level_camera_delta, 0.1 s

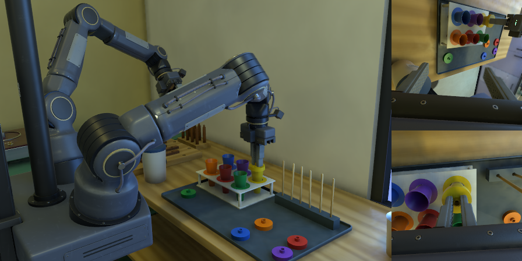R 180 460 1200, 0 100 0, 58 0 -81, 12. L -70 321 1402, 38 76 -52, 45 -65 -62, 91. Base. Camera 1380, -1 28 96, 100 4 0

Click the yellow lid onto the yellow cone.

R501505500500500500518 L500500500 B500500500
